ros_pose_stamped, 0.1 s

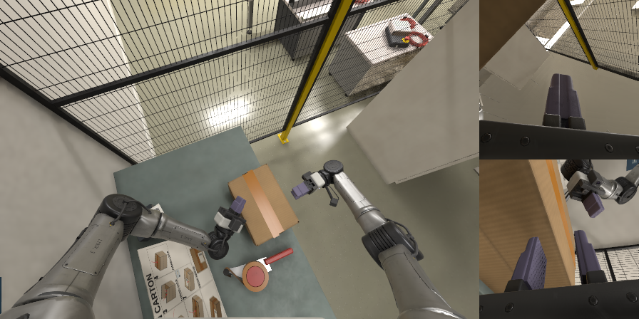R 377 -224 1065, -47 88 -10, 2 12 99, 36. L 336 -3 1126, 84 -49 22, 25 72 65, 0. Base. Head 0 69. Camera 216 0 1841, 36 0 -93, 0 -100 0
right_pose: {position: {x: 0.3772, y: -0.2242, z: 1.0655}, orientation: {x: 0.153, y: -0.726, z: -0.644, w: 0.186}}
right_gripper: {position: 0.0359}
left_pose: {position: {x: 0.3362, y: -0.0035, z: 1.1265}, orientation: {x: 0.367, y: 0.507, z: 0.077, w: 0.776}}
left_gripper: {position: 0.0000}
base: {forward: 0.0000, left: 0.0000, turn_left: 0.000}
head: {pan: -0.001, tilt: 1.199}

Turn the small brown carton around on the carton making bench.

right_pose: {position: {x: 0.3958, y: -0.2025, z: 1.0773}, orientation: {x: 0.156, y: -0.692, z: -0.686, w: 0.159}}
left_pose: {position: {x: 0.3254, y: 0.0012, z: 1.1165}, orientation: {x: 0.479, y: 0.403, z: 0.126, w: 0.770}}
left_gripper: {position: 0.0004}
